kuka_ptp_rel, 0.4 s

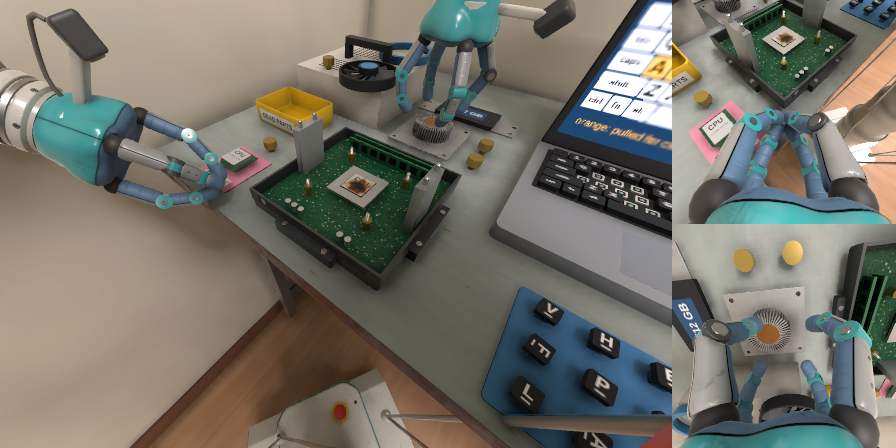R joints 104 62 -124 111 100 -48 -10, 424 -285 910, 0 1 -100, 37 93 1, 62, tips 0 -37 123, 38 0 123, 0 38 123, -37 0 123. L joints 42 34 -50 93 -80 62 -109, 393 24 889, -23 -79 -57, -79 -19 58, 4, tips 0 8 124, 9 0 123, 0 -9 123, -9 0 123. Torso joints 476. Base. Head -21 50. Camera 148 -28 1065, 60 -23 -77, -36 -93 0

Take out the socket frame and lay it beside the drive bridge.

R: PTP_REL {A1 6.07, A2 -8.05, A3 0.74, A4 8.04, A5 -1.86, A6 1.04, A7 34.60}
R: GRIP(63.1)
R: SET_thumb({thumb_x 0.0, thumb_y -1.2, thumb_z 0.0})
L: PTP_REL {A1 0.03, A2 0.06, A3 0.02, A4 0.15, A5 -0.02, A6 0.00, A7 0.13}
L: GRIP(2.1)
